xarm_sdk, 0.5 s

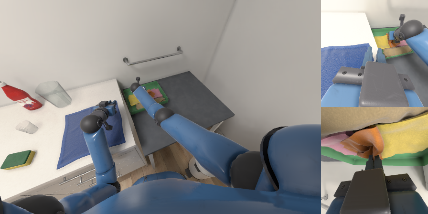R 790 20 831, 60 -15 -79, -4 98 -21, 6. L 557 197 999, 88 -13 -47, -14 -99 0, 16. Base. Head -10 52. Camera 104 -13 1488, 60 -11 -79, -17 -98 0
right.set_servo_cartesian([789.6, 20.2, 831.2, -165.2, 35.7, -169.2])
right.set_gripper_position(56)
left.set_servo_cartesian([557.3, 196.7, 999.2, 179.9, -62.2, -8.1])
left.set_gripper_position(144)
base.move(0.0, 0.0, 0.0)
head.move(-10.1, 52.1)

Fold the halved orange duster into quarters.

right.set_servo_cartesian([789.4, 10.4, 856.8, -165.9, 35.3, -170.6])
right.set_gripper_position(63)
base.move(-0.2, -0.1, 0.0)
